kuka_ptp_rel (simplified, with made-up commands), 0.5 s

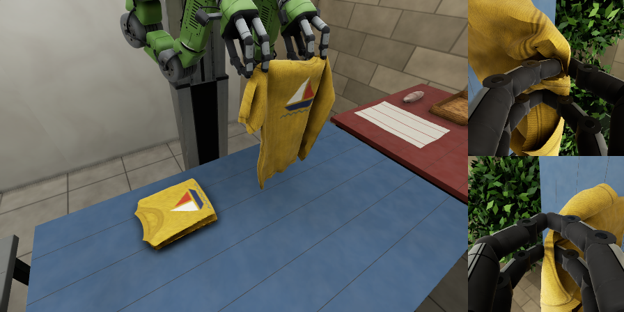R joints -23 -32 83 103 107 142 -44, 471 -107 449, 71 0 -71, -71 1 -71, 0, tips 18 -4 147, 18 5 148, -18 8 148, -18 -8 149. L joints -30 -23 71 108 40 -151 -105, 465 75 437, 71 0 -71, 71 0 71, 0, tips 19 22 145, 18 6 142, -18 -7 148, -18 2 147. Torso joints 804. Base. Camera 846 -389 612, -63 40 -67, 51 86 2

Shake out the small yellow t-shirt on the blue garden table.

L: GRIP(0.0)
